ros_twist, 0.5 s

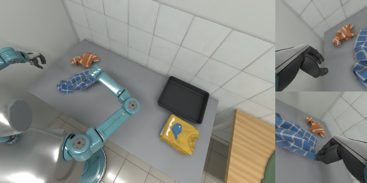R 602 -194 902, 0 0 -100, 96 29 0, 0, tips 13 41 124, 21 44 123, 4 49 125. L 639 190 958, 0 0 -100, -100 -2 0, 27, tips 15 -26 124, 21 -68 125, 4 -68 125. Base. Camera 74 -444 1692, 48 -5 -88, 3 -100 7

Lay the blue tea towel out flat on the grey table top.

right_twist: {linear: {x: 0.000, y: 0.000, z: 0.000}, angular: {x: 0.00, y: 0.00, z: 0.00}}
right_gripper: {position: 0.000}
right_thumb: {thumb_x: 0.000, thumb_y: 0.000, thumb_z: 0.000}
right_index: {index_x: 0.000, index_y: 0.000, index_z: 0.000}
right_middle: {middle_x: 0.000, middle_y: 0.000, middle_z: 0.000}
left_twist: {linear: {x: -0.033, y: -0.040, z: -0.003}, angular: {x: 0.00, y: 0.00, z: 0.17}}
left_gripper: {position: 0.026}
left_thumb: {thumb_x: 0.000, thumb_y: 0.000, thumb_z: 0.000}
left_index: {index_x: 0.000, index_y: 0.000, index_z: 0.000}
left_middle: {middle_x: 0.000, middle_y: 0.000, middle_z: 0.000}
cmd_vel: {linear: {x: 0.000, y: 0.000}, angular: {z: 0.000}}
